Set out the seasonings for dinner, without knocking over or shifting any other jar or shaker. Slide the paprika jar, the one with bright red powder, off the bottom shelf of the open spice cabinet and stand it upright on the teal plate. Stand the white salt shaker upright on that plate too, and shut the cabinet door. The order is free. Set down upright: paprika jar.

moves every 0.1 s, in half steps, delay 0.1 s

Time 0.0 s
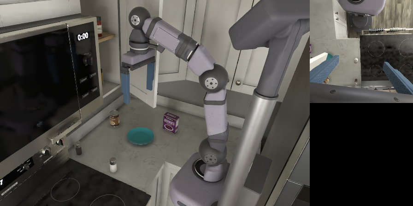C530 R490603437500600500442500418128e550570414

hold
R498502501499506503500
R495504504496514506494
R493508509493520511500
R488510513490526514496
R486510514491532516500
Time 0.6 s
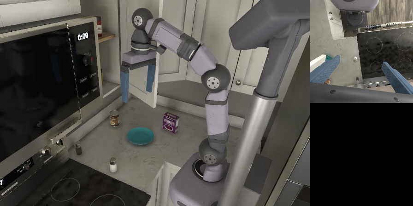C530 R488604438495600497435495424122e552570414

R483510513491534516496
R483508513491532516500
R482508513491532516496
R482508515491532516500
R480506516491532516496
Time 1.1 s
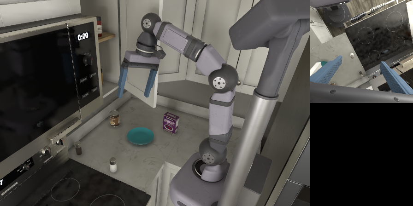C530 R483607442477597492416476451110e558569412

R480506516491532516500
R479506517491532516496
R479506517491532516500
R479506519493534515496
R479506519491534516500
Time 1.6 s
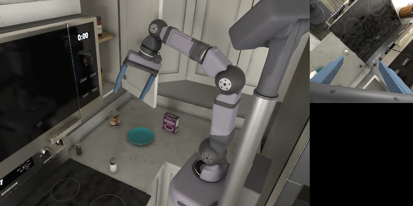C530 R478608447460591493410460481098e562569409

R477506519491532516496
R478506521491532516500
R478506521491532516496
R480504520489532517500
R481504522489532515496
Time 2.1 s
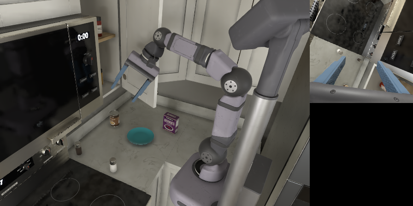C530 R471610452446584499417446514090e566569406

R481504522490532514500
R480506525491532516496
R481506522490530519500
R483504523488530519496
R484504525487532518500
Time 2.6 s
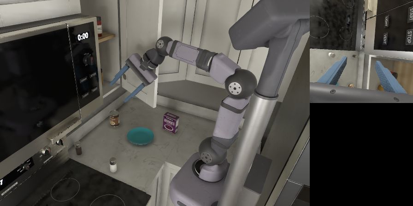C530 R466612458434575509434438543078e569569404

R483506523489532517496
R483506522489530517500
R485504523488528519496
R486504525486528520500
R488506524486530520500
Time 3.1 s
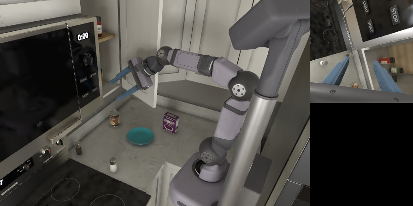C530 R461613465427565520461436566070e572570402

R487506522488528519500
R488506519486528520500
R489504521486528520500
R489504521486526520500
R491506521485526523500
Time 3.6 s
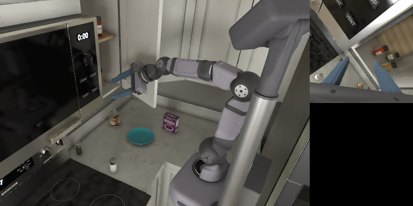C530 R458614470423555531490440580070e573570401

R493506520485526523500
R494506517485526523500
R496506517485526523500
R496506517485524523500
R496506517486524525500
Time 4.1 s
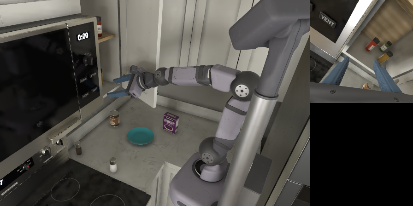C530 R456616476422544544522454586070e573570402

R498506518486524525500
R499506515486522525500
R501506515484522525500
R501508515484522525500
R503506514486520525500
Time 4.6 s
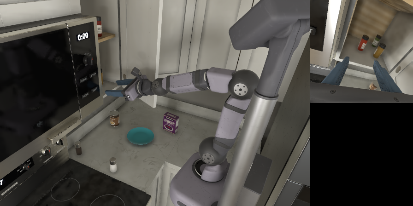C530 R456618481424532556552478583070e572570404

R505506513486520525500
R504506511489518521500
R504506509492514518500
R501504504493508511500
hold
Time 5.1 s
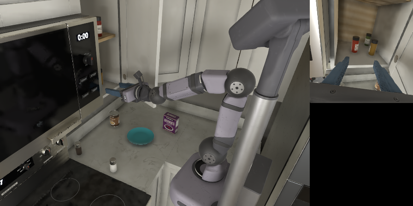C530 R457620484428524565567499575070e569569406

hold
hold
R498500505
R486502520498498494500
R469506537494494489495
R452510553491492486500
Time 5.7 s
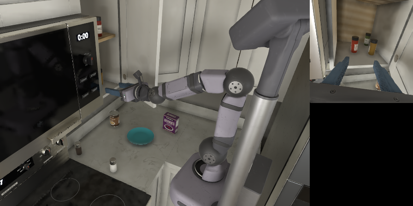C530 R456620485428526564567499575070e567569407

R439514559490490485496
R426516554491486486500
R419518546491484486500
R417516536491484488500
R423514527492482490500
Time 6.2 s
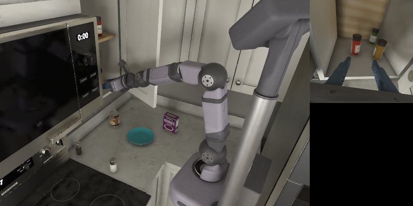C530 R438623500426541553558498582062e549571419

R439510519491484493500
R456504513493488494500
R476500505497492497500
hold
R500496500500500500500
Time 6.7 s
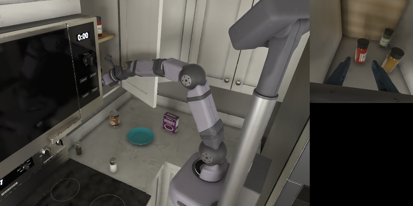C530 R423626505424550541547500588062e537577429

hold
R500500500
R496502501
R480500510
R462500519
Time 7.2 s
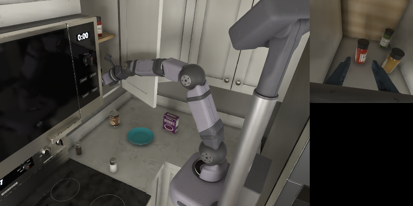C530 R423626505424550541547500588062e536577430

R454502524
R455504523
R462506519
R468508517
R472510517
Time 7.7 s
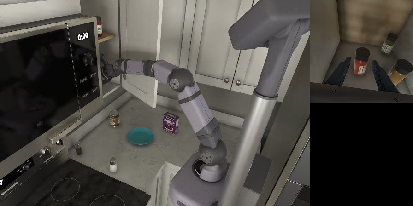C530 R413626510424551541547500588062e527584436

R476508516
R486504508
hold
hold
R500500500500500500460
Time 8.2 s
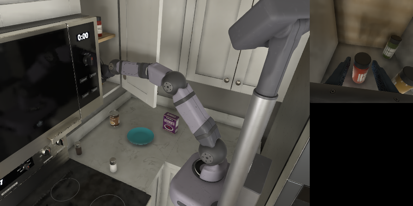C530 R407628513424550541547500588062e522588439

R498502501500500500460
R500502500500500500460
R500500500500500500490
R500500500500500500490
R501500502500500500490
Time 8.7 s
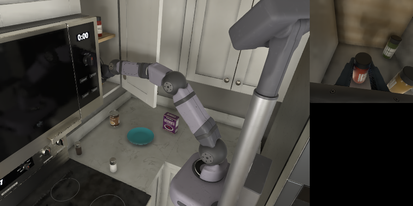C530 R407628513424550541547500588037e522588439

hold
R500500500
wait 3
R518494491
R539486479500502500500
R558480472500504500500
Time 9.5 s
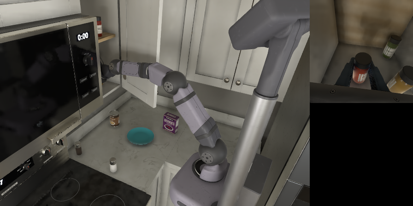C530 R408628512424550541547500588037e524587438

R568480466
R572486464500504500500
R574494463
R576500463497504499500
R576502463497506499500
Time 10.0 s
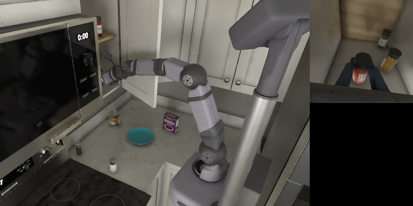C530 R427624503425550543550500587037e539575427

R572506464500506500500
R568510466500504500500
R558512472499504498500
R543510479499504498500
R524506489
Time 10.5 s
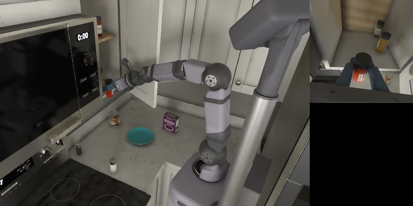C530 R446626494427550547554500584037e555570416

R507502497
hold
hold
R500500500
R500506500
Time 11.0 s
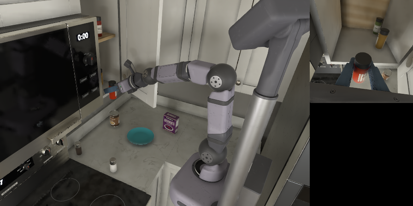C530 R449627493428550547555500584037e557569414

R500516500e500516500
R500526500e502532499
R500536500e502540499
R500544500e500540500
R500552500e498540501
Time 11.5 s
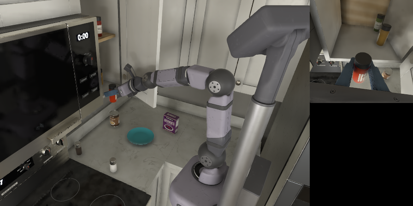C530 R449633493428550547555500584037e557575414

R500546500e498540501
R500540500e500540500
R502538499e502540499
R502540499e500540500
R500540500e500540500
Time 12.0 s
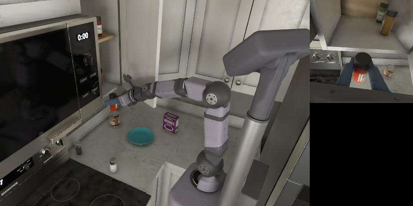C530 R449645492428550547555500584037e557586414

R500540500e500540500
R500540500e500540500
R500538500e500540500
R500538500e500540500
R500540500e502540499
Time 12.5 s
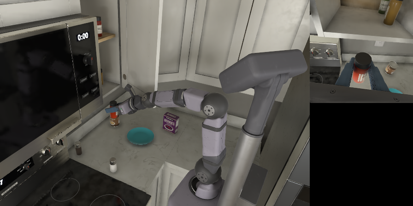C530 R448656493428550547555500584037e557597414

R502540499e500540500
R503538501e502540499
R501538502e500540500
R500540500e500540500
R500540500e500540500
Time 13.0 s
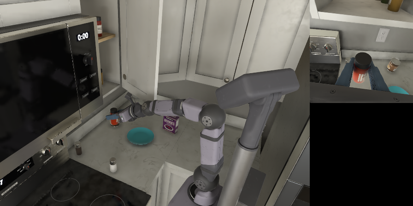C530 R449667493428550547555500584037e557608414

R500532500e503540497
R500520500e503534497
R500508500
hold
hold
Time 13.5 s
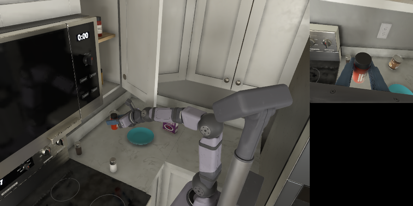C530 R449674493428550547555500584037e557617414

hold
hold
R506522515502508499500
R512544532503514501500
R520560548503520501500
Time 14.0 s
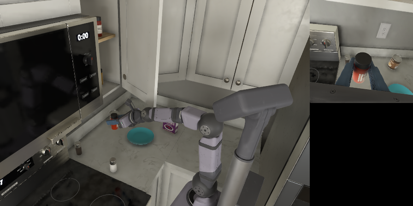C530 R449676494429550549556500583037e556617414

R532568561503524501500
R541570568502526499500
R545568573501524497500
R547566574503524497500
R549564573502524499500
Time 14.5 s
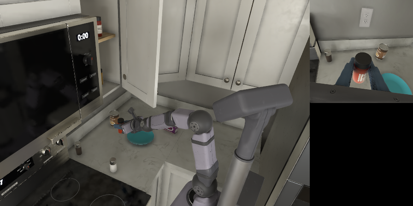C530 R457694510441549564573498569037e548619422

R552560574500522500500
R551558577499522498500
R546556577499522498500
R544554577500520500500
R543552580500520500500
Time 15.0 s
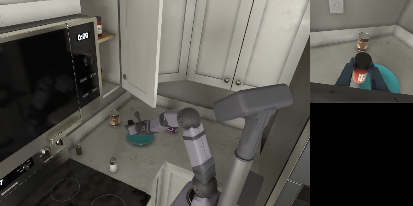C530 R470710531456550575585497552037e539625435

R541552581500518500500
R536550583499518503500
R528550579499518503500
R519548566499514503500
R511546547501508502500
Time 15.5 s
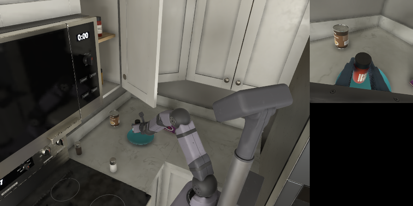C530 R480724554469550581593499536037e533637451

R505542524501504502500
R502536506
R499520498
R499508498
hold
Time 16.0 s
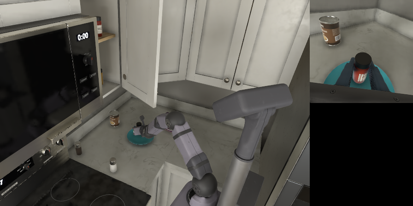C530 R481735561472550582595500532037e530645458

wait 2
R500502500
R500506500
R500508500
R500510500
R500510500
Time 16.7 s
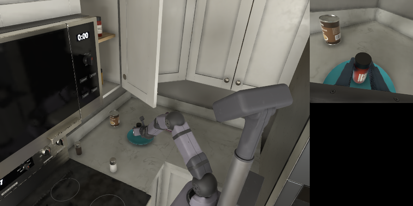C530 R481736561472550582595500532037e530646458

R500500500
hold
hold
hold
hold
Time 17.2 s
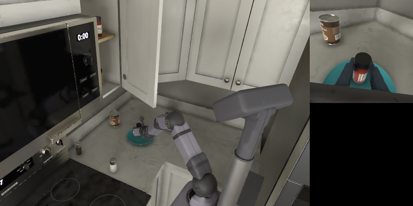C530 R481736561472550582595500532037e530646459

hold
R500500500500500500521
hold
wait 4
R508488476
R514478452
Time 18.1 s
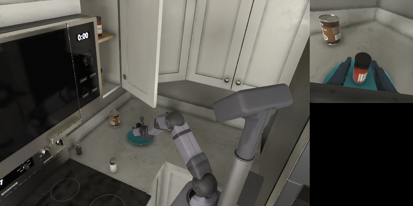C530 R481736561472550582595500532058e530646459

R518470433499498498500
R518474423495496493500
R511484410489490487500
R502494399483484483500
R494498393482480481500
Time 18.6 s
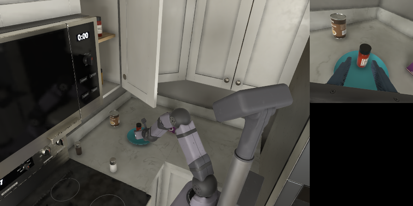C530 R485730542471554579593497536058e535633447

R491500392483476483503
R486502390484472485500
R484504391484472485500
R480504392486470486500
R477506393485468489500
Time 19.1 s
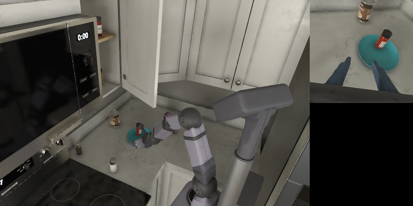C530 R484730513465570563582490557061e542623432

R474506397486466490500
R469506403486466492500
R465506408487466494500
R459504415488466496500
R452504424487468499500
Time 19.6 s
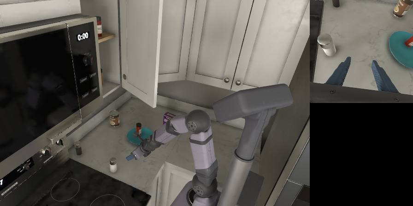C530 R476732485455579542559491580061e547619422

R447502434487470501500
R452502452491476504500
R460500468493482505500
R477498485
R492498497498496501500
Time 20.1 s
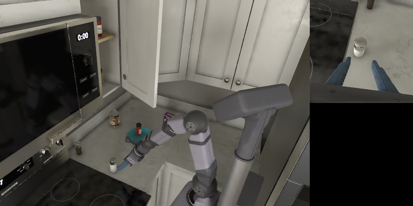C530 R464732469447582522538499593061e545620422

hold
hold
R483506506
R466512513
R463516514
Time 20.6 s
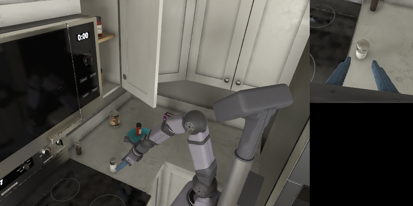C530 R462733469447582521536500593061e543620423

R466514513
R468514512
R470514511
R472512511
R478510509
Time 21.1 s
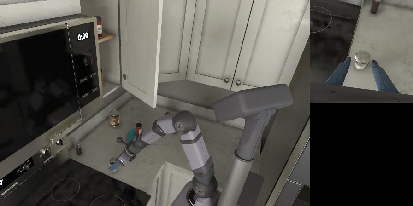C530 R453737473447582521536500593061e535625428

R487506505
hold
hold
R500498500500500500460
R500500500500500500460
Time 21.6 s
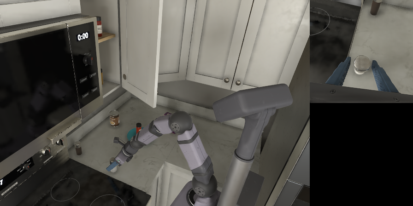C530 R450739474447582521536500593061e532626429

R500500500500500500460
R500500500500500500490
R500500500500500500490
R500500500500500500490
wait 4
R505478507500502500500
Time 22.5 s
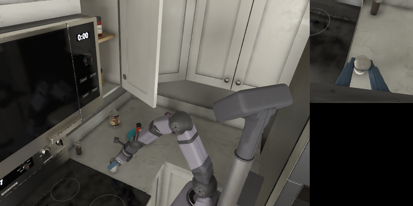C530 R450739474447582521536500593037e532626429

R512458519500504500500
R530462544500508500500
R548480570500514500500
R558488585499518498500
R563490587501518497500
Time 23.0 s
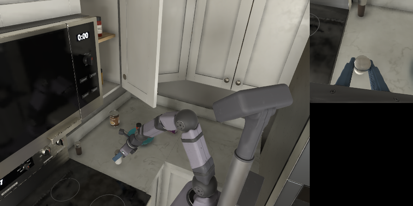C530 R457731485449582525544500590037e537624430

R563490587502518499500
R564490589502518499500
R563490592502518499500
R558488591503518501500
R556490592500516500500
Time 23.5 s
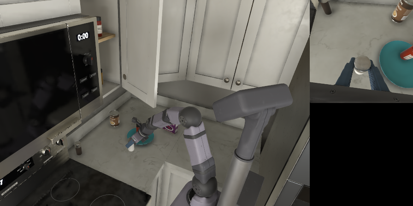C530 R474728510454582533558500581037e542625436

R553492593500516500500
R547496596503516501500
R540502594503514501500
R531512582500512500500
R522524562500510500500
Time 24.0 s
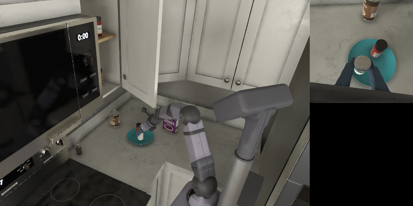C530 R486728536458582539569500573037e544630448

R511534534
R505534513
R501522502
hold
hold
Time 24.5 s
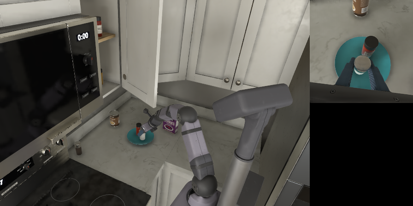C530 R488735543460582541571500570037e542636455

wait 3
R500502500
R500506500
R500508500
R500508500
R500508500
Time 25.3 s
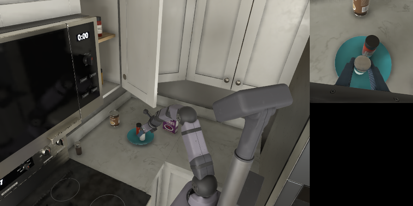C530 R488736543460582541571500570037e542636456

R500508500
R500500500
hold
hold
hold
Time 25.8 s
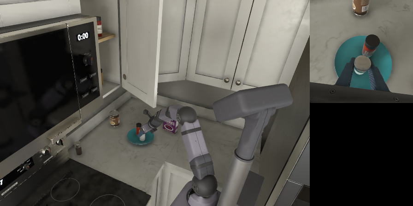C530 R488737543460582541571500570037e542637456

hold
hold
R500500500500500500521
hold
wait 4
R510476488
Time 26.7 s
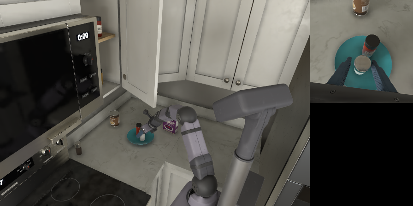C530 R488737543460582541571500570058e542637456

R521450477
R526428473500498500500
R526420473500494500500
R522410474501486502500
R518400474501480502500
